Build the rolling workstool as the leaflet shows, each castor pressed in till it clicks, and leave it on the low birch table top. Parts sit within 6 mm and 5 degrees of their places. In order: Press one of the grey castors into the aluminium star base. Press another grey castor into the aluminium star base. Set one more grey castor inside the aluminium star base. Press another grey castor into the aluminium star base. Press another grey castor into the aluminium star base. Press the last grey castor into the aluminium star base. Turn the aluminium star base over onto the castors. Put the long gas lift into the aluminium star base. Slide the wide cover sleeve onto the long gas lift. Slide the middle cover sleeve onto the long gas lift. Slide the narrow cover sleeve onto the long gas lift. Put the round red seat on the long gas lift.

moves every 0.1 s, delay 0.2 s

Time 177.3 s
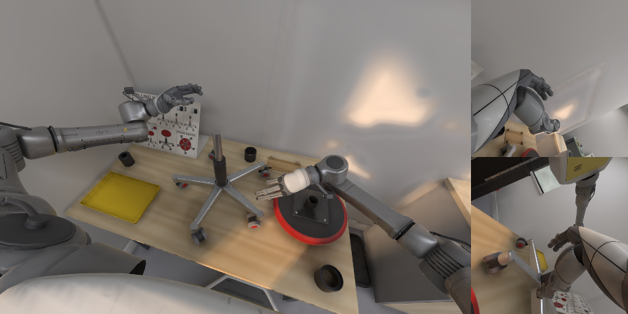C549 R531642330436573523428452450092t510497634i525605636m507605635r489544571e620611262 L464582394593484468468499405054t513485634i526414635m506414635r489456572e369566312 E516549

R527501480485509498500
R527502480484509498500
R527503480484510498500
R527503479485510499500
R528502479485509499500
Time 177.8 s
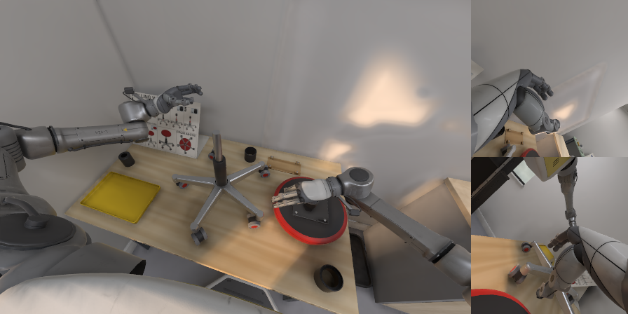C549 R546644319442581511419445481092t510497634i525605636m507605635r489544571e630608248 L464582394593484468468499405054t513485634i526414635m506414635r489456572e369567312 E516549

R528503479484509499500
R527503479484510500500
R527504479485510500500
R527504479485510500500
R526505480485510500500
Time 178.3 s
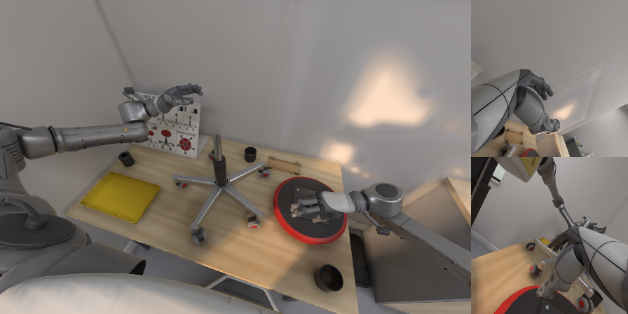C549 R561646307444583497418445513092t510497634i525605636m507605635r489544571e639601233 L464582394593484468468499405054t513485634i526414635m506414635r489456572e369567312 E516549

R525505480485510501500
R524505480484510501500
R523506481485510501500
R523506481485510502500
R522507481485511502500
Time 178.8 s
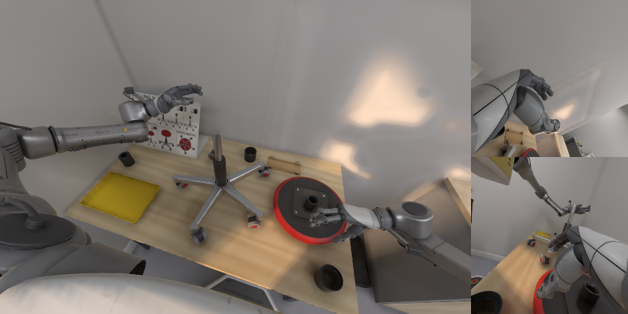C549 R574649296441579484424452544092t510497634i525605636m507605635r489544571e644594220 L464582394594484468468499405054t513485634i526414635m506414635r489456572e369567312 E516549

R521507482485511502500
R519507483485510502500
R518507484485510502500
R517508485485511503500
R515508485485511503500
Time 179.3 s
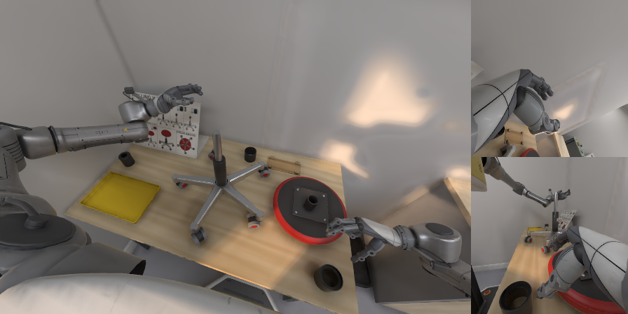C549 R586652286433570475438466570092t510497634i525605636m507605635r489544571e646588210 L464582394594484468468499405054t513485634i526414635m506414635r489456572e369567313 E516549

R512509486486510504500
R511509487486510504500
R510509488486511504500
R507510489486511504500
R503515489487510504500
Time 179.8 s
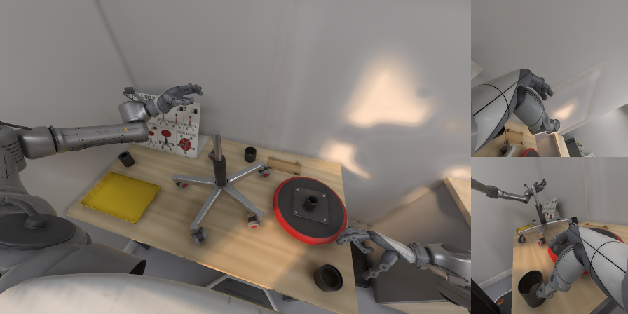C549 R593657279423557472456484588092t510497634i525605636m507605635r489544571e646585203 L464582394594484468468499405054t513485634i526414635m506414635r489456572e369567313 E516549

R500517489488508504500
R500511492493505502500
R500504497498502500500
hold
R499499499500500500500
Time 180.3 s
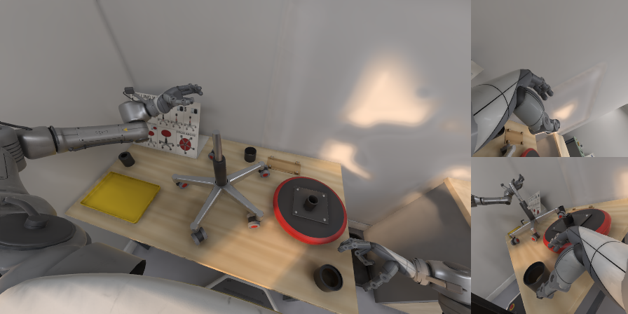C549 R594663274416547474470500595092t510497634i525605636m507605635r489544571e645587199 L464582394594484468468499405054t513485634i526414635m506414635r489456572e368567313 E516549

hold
hold
R487510494
R475520490
R473521489e490521494
R477517492t500501500i500499500m500498500
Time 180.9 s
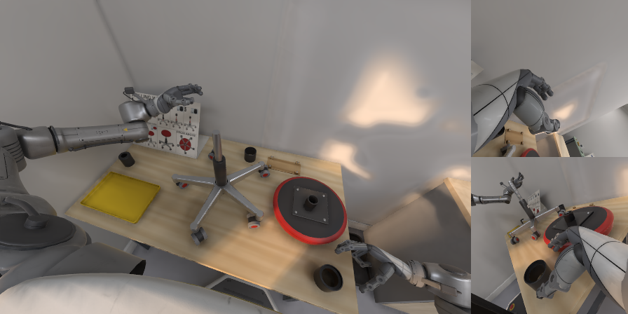C549 R590666273415547474470500595092t510497634i525605636m507605635r489544571e644588199 L464582394594484468468499405054t513485634i526414635m506414635r489456572e369567313 E516549

R480515493t501504500i500496500m500495500
R482513494
R489508496t501504500i500496500m500495500
Rt501504500i500496500m500495500
Rt501504500m500495500
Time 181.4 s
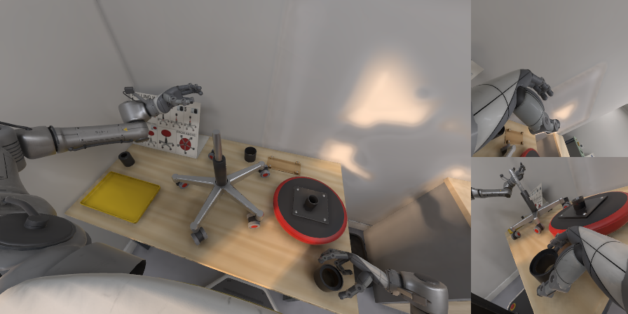C549 R578675269415547474470500595084t510501634i525602636m507601635r489544571e640597196 L464581394594484468468499405054t513485634i526414635m506414635r489456572e369567313 E516549

Rt501504500i500496500m500495500
Rt501504500i500496500m500495500
Rt501505500m500495500
Rt501505500i500496500m500495500
Rt500499500i500496500m500500499
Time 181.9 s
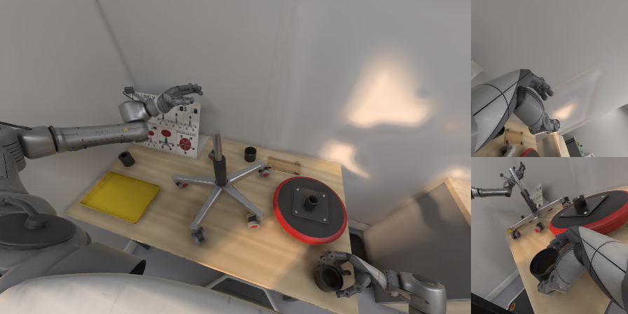C549 R578675269416547474470500596071t511507634i525595636m507593635r489544571e640597196 L464581394594484468468499405054t513485634i526414635m506414635r489456572e369567313 E516549

Rt500499500i500496500
Ri500496500m500501500
Rt500507500i500499500m500497500
Rt501516500i500496500m500493500r500500497
Rt502524499i499492500m500489499
Rt501523498i499490499r500500497
R500500499t501523498i499489499m500488498r500500497
Rt501522498r500500497
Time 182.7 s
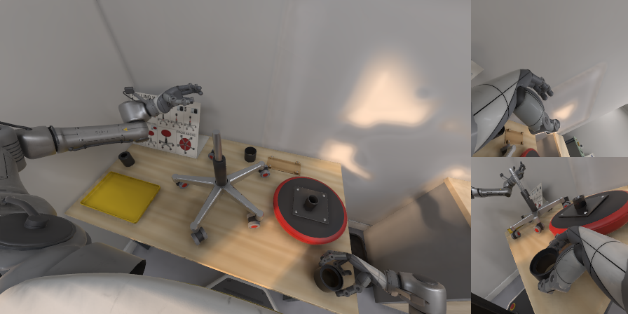C549 R578675269416547474470500596067t512509634i526592636m507592635r489544569e640597196 L464581394594484468468499405054t513485634i526414635m506414635r489456572e369567313 E516549

Rt501522498r500500497
Rt501522497r500501497
Rt501522497r500501497
Rt501522497r500501497
R499489500t501522498r500501497
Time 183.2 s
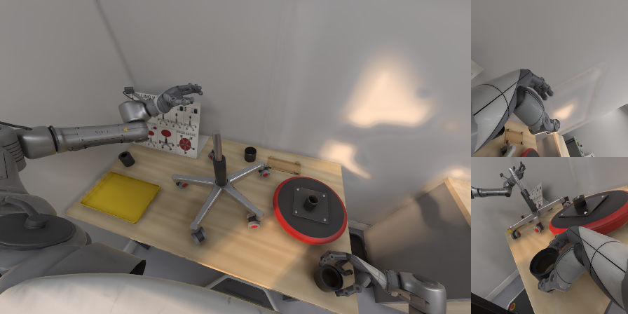C549 R578675269416547474470500595067t512509634i526592635m507592635r489544565e640597196 L464581394594484468468499405054t513485634i526414635m506414635r489456572e369567313 E516549

R498469502t501522498
R495453504t501522498r500501499
R493446505t501522498r500501499
R490445507t501522498
R488447511501501501500t501522498
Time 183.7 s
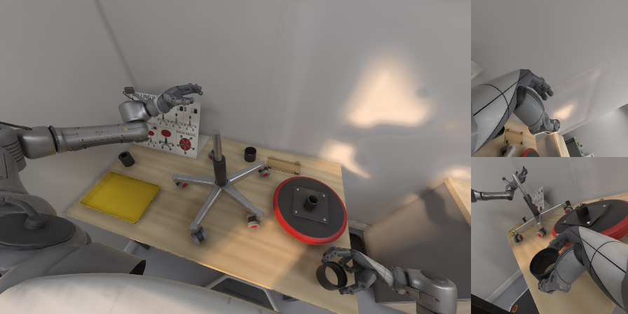C549 R577664270416547474470500596067t512509634i526591635m507592635r489546561e643589195 L464581394594484468468499405054t513485634i526414635m506414635r489456572e368567313 E516549

R485449513502502502500t501522498
R483450514504503503500t501522498
R481452515505504504500t501522498
R479453518506505505500t501522498
R477455520506505505500t501522498e500503502
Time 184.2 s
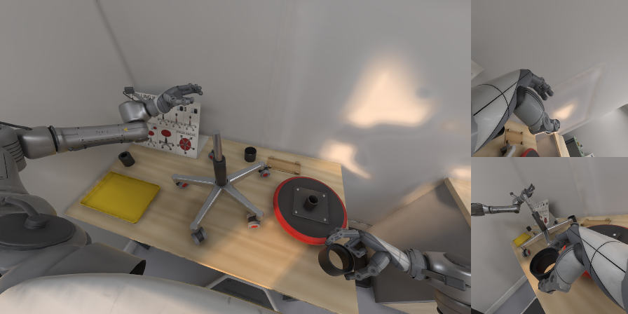C549 R570635277415547477473497596067t512509634i526591635m507592635r489546560e648573195 L464581394593484468468499405054t513485634i526414635m506414635r489456572e369567313 E516549

R475457521505505505500t501522498e499510507
R474459523504504505500t501522498
R473461524504504504500t501522498
R471462526504503504500t501522498
R470464527503503505500t501522498
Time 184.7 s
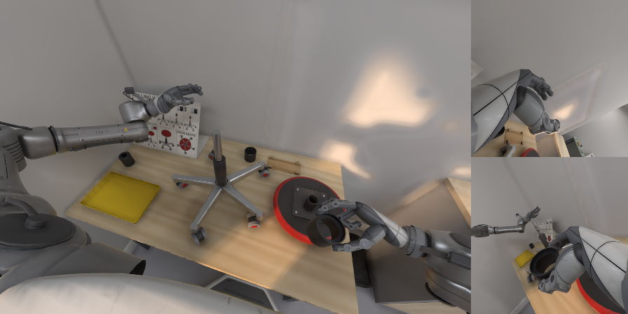C549 R557611289410542489481486597067t512509634i526591635m507592635r489546560e649573198 L464582394594484468468499405054t513485634i526414635m506414635r489456572e369567313 E516549

R469466528502502505500t501522498
R468467529502502504500t501522498
R467469530502501503500t501522498
R466471531501501503500t501522498
R465473532500501503500t500522498
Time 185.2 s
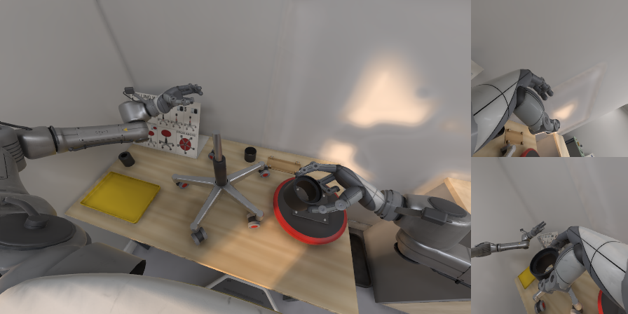C549 R541591305406535494487480597067t512509634i526591635m507592635r489546560e650578220 L464582394594484468468499405054t513485634i526414635m506414635r489456572e369567313 E516549

R464474533500500502500t500522498
R464476534499499501500t500522498
R463478534499499501500t500522498
R463480535498498500500t500522498
R462483536497498499500t500522498
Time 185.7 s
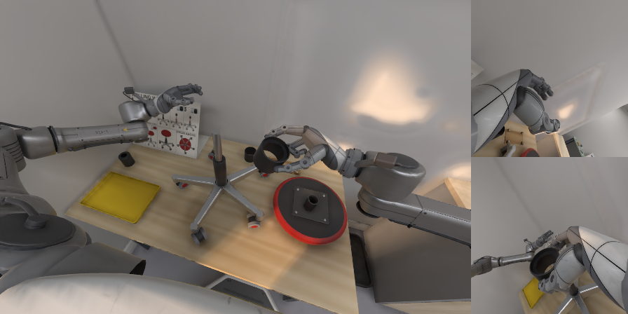C549 R522576323405530493487480597067t512509634i526591635m507592635r489546560e645575253 L464582394594484468468499405054t513485634i526414635m506414635r489456572e369567312 E516549

R461486537497497497500t500522498
R461489537496496496500t500522498
R461495537495496493500t500522498
R462504536494495489500t500522498
R468513531495495488500t500522498
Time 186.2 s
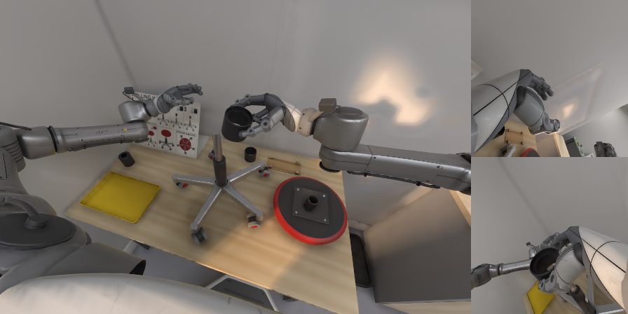C549 R501568343406532485479486597067t512509634i526591635m507592635r489546560e630562284 L464582394593484468468499405054t513485634i526414635m506414635r489456572e369566312 E516549

R478522522496497489500t500522498
R489522512498499492500t500522498
R497512504t500522498
R501503500500500498500t500522498
Rt500522498
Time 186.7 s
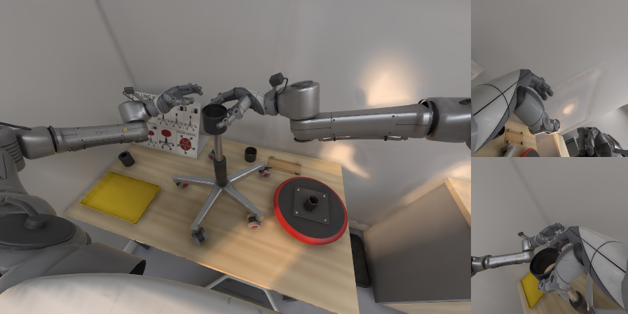C549 R486577356415545474470500595067t512509634i526591635m507592635r489546560e612542301 L464582394593484468468499405054t513485634i526414635m506414635r489456572e369566312 E516549

Rt500522498
Rt500522498
Rt500522498
Rt500522498
Rt500522498
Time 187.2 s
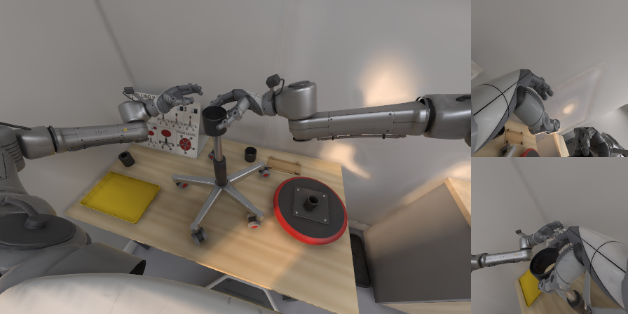C549 R486578357416547474470500595067t512509634i526591635m507592635r489546560e611541301 L464582394593484468468499405054t513485634i526414635m506414635r489456572e369566312 E516549

R502498498t500522498
Rt500522498
Rt500522498
Rt500522498
Rt500522498
Rt500522498
R500502498501500499500t500522498
R500506498501500498500t500522498
R500514498t500522498
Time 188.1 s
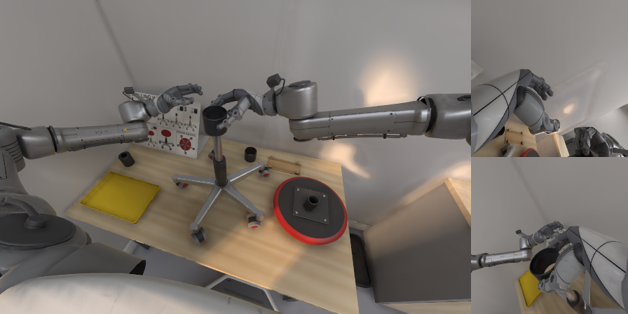C549 R486578357416547474470500595067t512509634i526591635m507592635r489546560e611540301 L464582394593484468468499405054t513485634i526414635m506414635r489456572e369566312 E516549

R500523498500501499500t500522498
R501532498t500522498
R501538498t500522498
R501542499t500522498
R501543499t500522498
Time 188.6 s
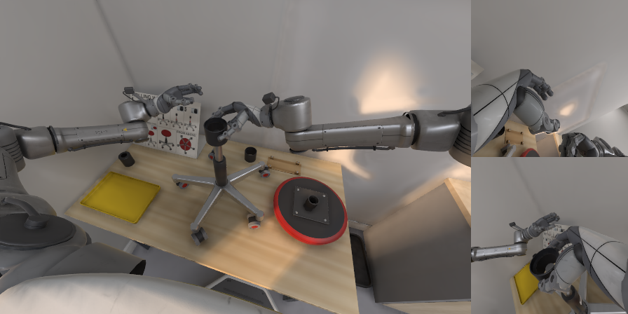C549 R486590357417549475471500596067t512509634i526591635m507592635r489546560e611548302 L464582394594484468468499405054t513485634i526414635m506414635r489456572e369566312 E516549

R501544498t500522498
R501543498t500522498
R501544498t500522498
R501543499t500522498
R500543499t500522498
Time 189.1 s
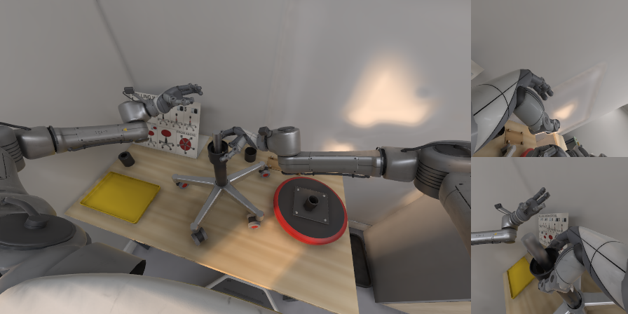C549 R486614357417549474471500596067t512509634i526591635m507592635r489546560e609571300 L464582394594484468468499405054t513485634i526414635m506414635r489456572e369566312 E516549

R501543499t500522498
R501543498t500522498
R501542498t500522498
R501536499t500522498
R500528499t500522498
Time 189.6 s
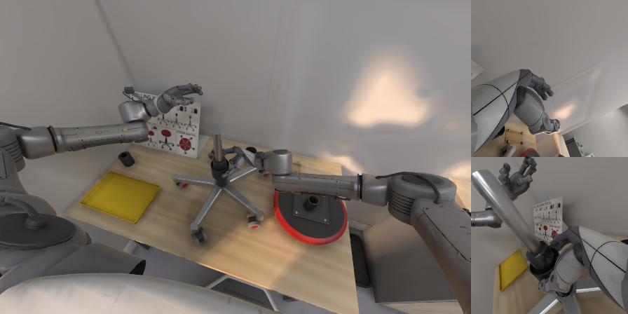C549 R486639357417549474471500596067t512509634i526591635m507592635r489546560e604590295 L464582394594484468468499405054t513485634i526414635m506414635r489456572e369566312 E516549

R500520499t500522498
R501513498t500522498
R501506498t499522498
R501502499t499522498
Rt499522498
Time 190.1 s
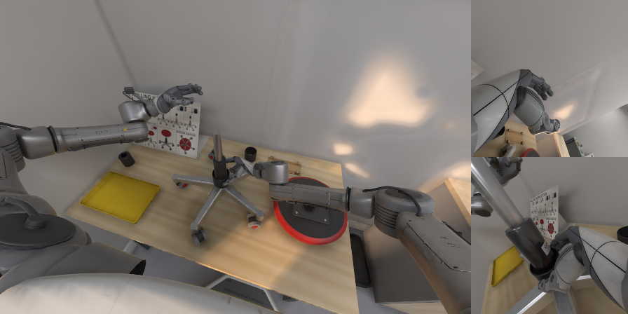C549 R486652357417549474471500596067t512509634i526591635m507592635r489546560e599601291 L464582394594484468468499405054t513485634i526414635m506414635r489456572e369566312 E516549

Rt499522498
Rt499522498
Rt499522498
Rt499517499i500492500m499491499
Rt500506500i500497500m500497500
R501500499t500499500i500501500m500501500
hold
Ri499501500m500501500
Rt500499500i500501500m500501500
Rt500498500i500503500m500503500
Rt499494500i500506500m500506500r500499503
Rt499496500m500505500r500499506
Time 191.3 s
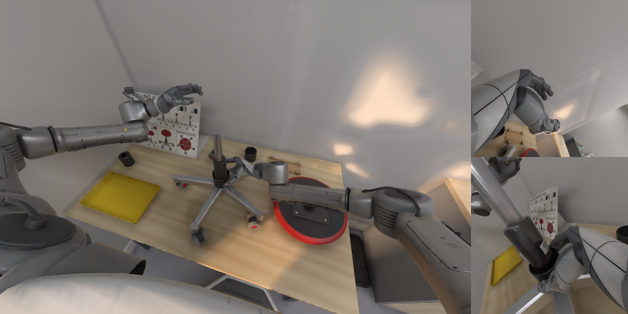C549 R486652357417549475471500596071t511507634i526593635m507594635r489546560e599601291 L464582394593484468468499405054t513485634i526414635m506414635r489456572e369566312 E516549

Rt500498500i500503500r500499507
Rr500499506
Rr500499505
Rr500499504
hold
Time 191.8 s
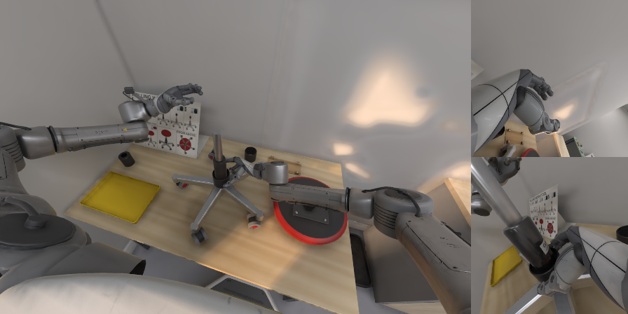C549 R486652357417549475471500596081t511502634i526599635m507599635r489545567e599601291 L464582394593484468468499405054t513485634i526414635m506414635r489456572e369566312 E516549

hold
R519499505t500497500i500503500m499503500 L491503496498495503500t499504500i500496500m500496500
R538499511t500499500i500501500m499501500 L481507494496489507500t499507500i500493500m500492500
R546498513t500498500i500502500m500502500e518489496 L476508492495486509500t498510500i500490500m500490500
R542497513501501500500e515493495 L475509492495486509500t499508500i500492500m500492500
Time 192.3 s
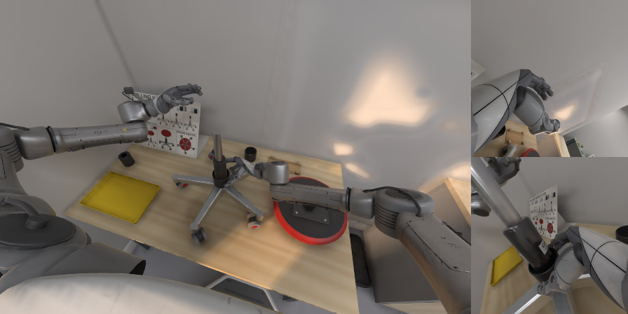C549 R489652358417549475471500596082t511502634i526600635m507600635r489544571e601600291 L462583393595486471471497404055t513485634i526413635m506413635r489456572e367565310 E516549

R530497512505506499500e512505488 L471512493495486509500
R519495512509511498500 L467515493495485510500
R516494514510514498500 L464517491495485510500
R519493518510515497500 L462519491495485510500
R523493524508516496500 L460521492495485509500
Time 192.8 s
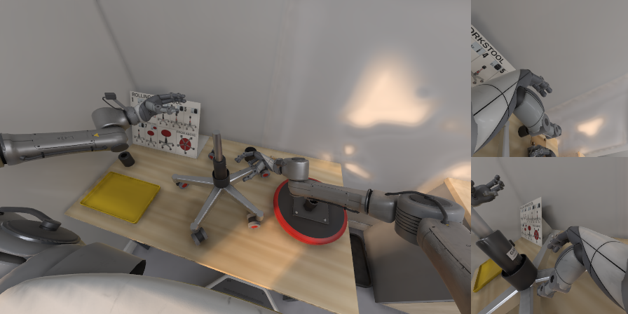C549 R508651366416552485479494598085t510500634i526602635m507602635r489544571e609600285 L447590392600501499499485401076t511495634i526403635m507403635r489456572e357557294 E516549

R526494529505517495500 L458523492495486509500
R527495533503517495500 L455523492495486509500
R527496536501517494500 L453523493495486509500
R527499537497517494500 L453524494495485509500
R525503537494516494500 L455524494496485509500
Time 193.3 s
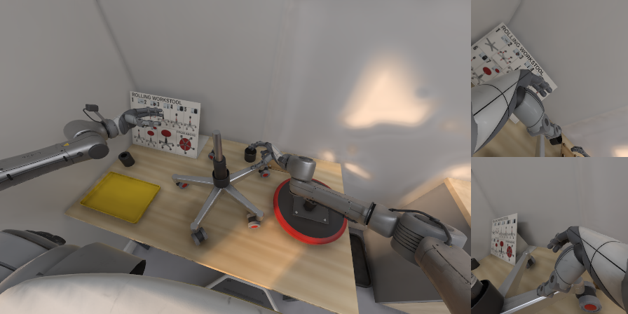C549 R521648382421559517507483598085t510500634i526602635m507602635r489544571e609609278 L424603390595521524529478407076t511495634i526402635m507403635r489456572e351572272 E516549

R519509534492515494500 L456525494496486508500e508529478
R513513531490513494500e482477531 L456526495496486508500e508523483
R504519524489510495500 L457527495495486509500
R499522517491507496500 L457527496495485509500
R498516508495504498500 L458528496496485509500
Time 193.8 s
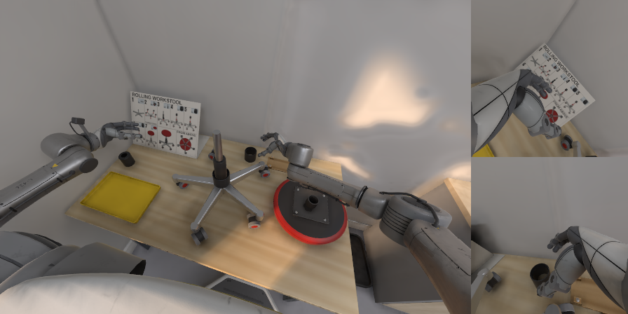C549 R534653401434570528533492594085t510500634i526602635m507602635r489544571e603602289 L398618388581539544555477420076t511495634i526402635m507403635r489456572e354589257 E516549

R499505502498502499500 L460527497496485509500
L464526497496486509500
R500499499 L470523498496487508500
L482514499
L494505501499497502500
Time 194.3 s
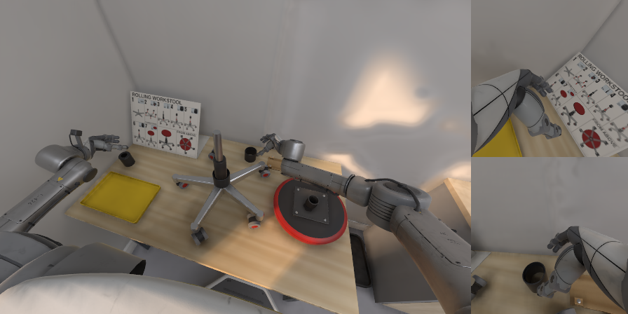C549 R534660406438574526539500592085t510500634i526602635m507602635r489544571e596599295 L374633386559556559577482439076t511495634i526402635m507403635r489456572e361602252 E516549

L500500501500498501500
hold
hold
hold
R492512500 L490509499499495503500
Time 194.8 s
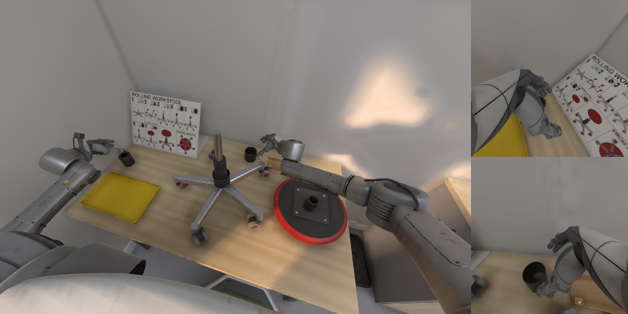C549 R533660406438574526539500592085t510500634i526602635m507602635r489544571e596599295 L369638387552560562583485446076t511495634i526402635m507403635r489456572e364607252 E516549

R483524502 L480518499497490506500e511515507
R481526504 L478521500496488508500
R485522504t500502500i500498500m500498500 L480521501495488508500
R487519503t501505500i500495500m500495500 L483520501495487508500
R488516503t501505500 L487520502496487508500
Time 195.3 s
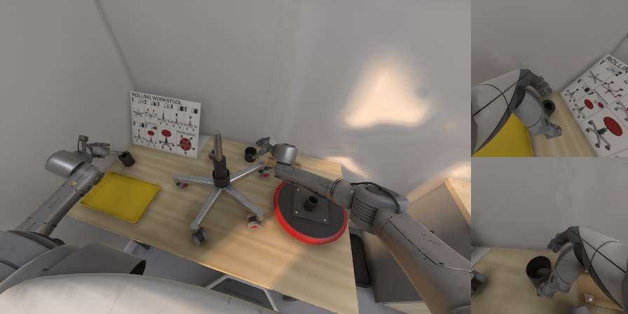C549 R528668408438574526539500592085t510500634i526602635m507602635r489544571e586605295 L362644387539565565589489456077t511495634i526402635m507403635r489456572e368612254 E516549

R493509501t501505500i500495500m500495500 L491521504497489507500
Rt501505500i500495500m500495500 L493521505498492506500
Rt501505500i500495500m500495500 L496514503
Rt501505500i500495500m500495500 L500504501499498501500
Rt501505500i500495500m500495500 L500500499
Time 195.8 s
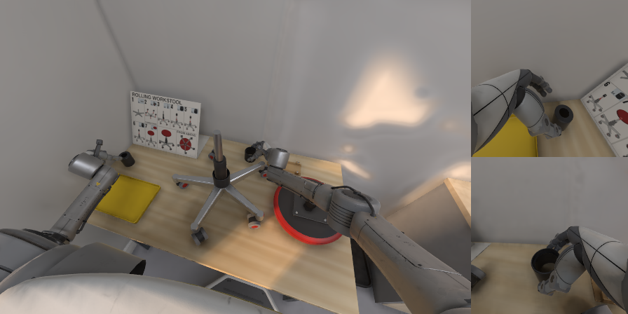C549 R523675409438574526539500592072t511507634i526595635m507595635r489544571e575609295 L353657389517574565597499476077t511495634i526402635m507403635r489456572e378623261 E516549

Rt501505500i500495500m500495500
Rt501505500i500495500m500495500
Rt500503500i500499500m500499500 L501498499
Rt501512499i499495499m500496499r500500498
Rt501520498i499492499m500492498r500500497
Rt501523497i499489499m499490498r500500497
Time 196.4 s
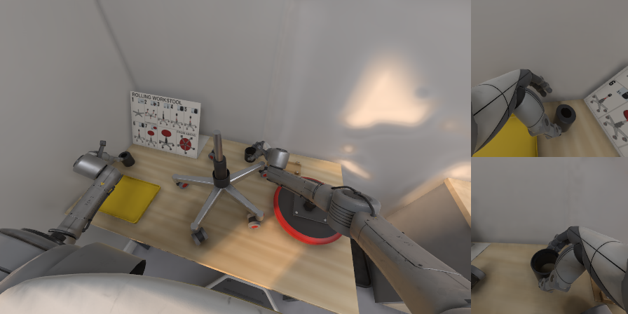C549 R523675409438574526539500592060t512512634i526588636m507588635r489544571e575609295 L353659390515575565598500478077t511495634i526402635m507403635r489456572e379623263 E516549

Rt501523497i499488499m499488498r500500497
R500495499t501523497r500500497
R500479498t501523497i499488499r500500497
R500461497t501523497m500489498r500501497e530477509
R499451495t501523497r500501497
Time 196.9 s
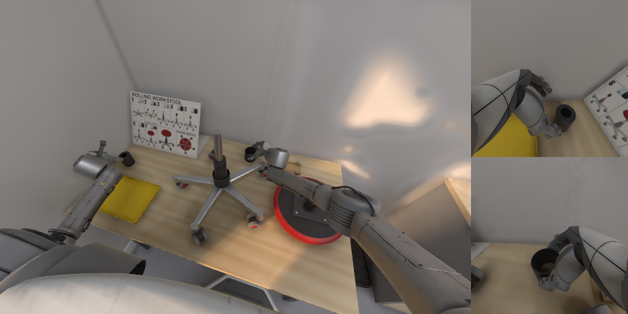C549 R523674409438574526539500592058t513514634i526588635m506587635r489544567e576609295 L353659390515575565598500478077t511495634i526402635m507403635r489456572e379623263 E516549

R497448495t501523497r500501497
R496447494t501523496r500501497
R495448492499498500500t501523496e522464511
R494449490499497500500t501523496r500501498e520461511
R494448489499497500500t501523497e518462509
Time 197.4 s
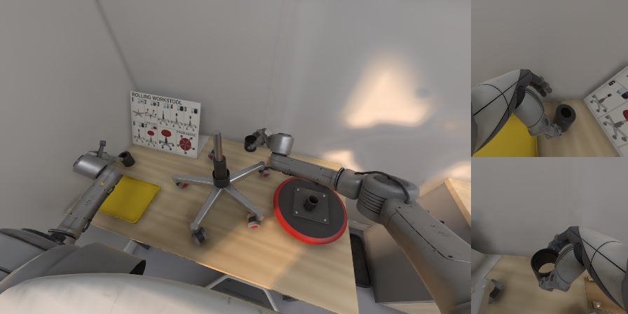C549 R522650408439574527539499592058t513514634i526587635m507587635r489545562e592595299 L353658390515575565597500478077t511495634i526402635m507403635r489456572e379623263 E516549

R493448487499496500500t501523497e516461508
R491449486500495500500t501523497e513462507
R490450485500495500500t501523497e511461506
R489451483499494500500t501523496
R488451481499494500500t501523496
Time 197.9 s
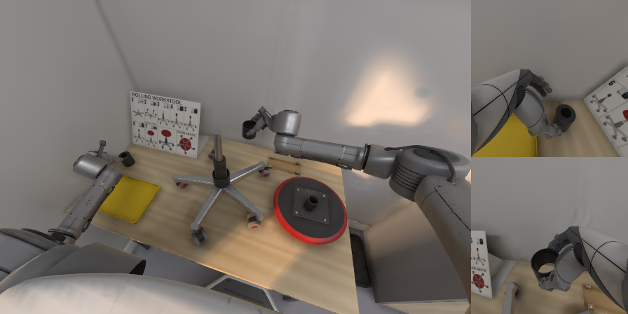C549 R517623402438575523534500594058t513514634i526588635m507587635r489546560e603575303 L353658390515575565597500478077t511495634i526402635m507403635r489456572e379623263 E516549

R487452480499494500500t500523496
R486454478499494500500t500523497e504463502
R485455476500494500500t500523497e503462502 Le498498502
R484456475500494500500t500523497
R483459473499493500500t500523496
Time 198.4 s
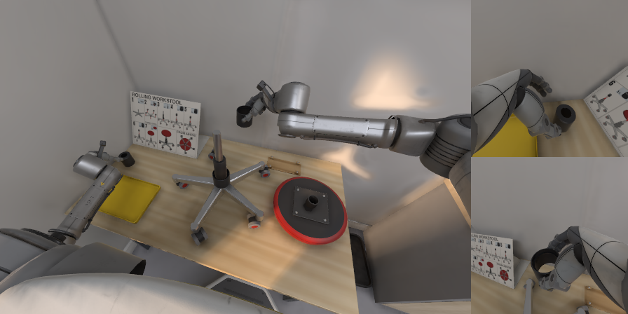C549 R510598391436575515524501597058t513514634i526588635m507587635r489546560e608556304 L353659390515575565598500478077t511495634i526402635m507403635r489456572e380624263 E516549

R481459471500492500500t500523496
R480462469500492500500t500523496e498470499
R479467467500491500500t500523496e496471499
R477472465500490500500t500523496e497478499
R475484462500488501500t500523496e497487500
